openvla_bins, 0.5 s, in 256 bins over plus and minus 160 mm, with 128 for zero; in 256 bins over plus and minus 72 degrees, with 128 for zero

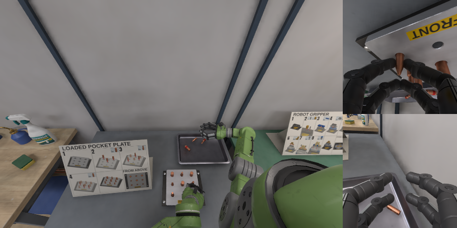R 208 111 824, -88 -3 47, 33 -74 58, 19, tips 19 -17 146, 18 17 146, -18 16 146, -18 -17 146. L 122 399 634, 27 25 93, -89 -29 34, 8, tips 18 11 146, 18 -13 146, -18 -5 146, -18 7 146. Base. Camera 776, 0 -73 -68

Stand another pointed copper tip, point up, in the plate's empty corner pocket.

120 138 135 155 171 90 35 128 125 130 128 133 131 128 133 131 128 123 131 127 128 128 128 128 128 42 128 134 128 128 121 128 128 117 129 128 137 128 128 128 128
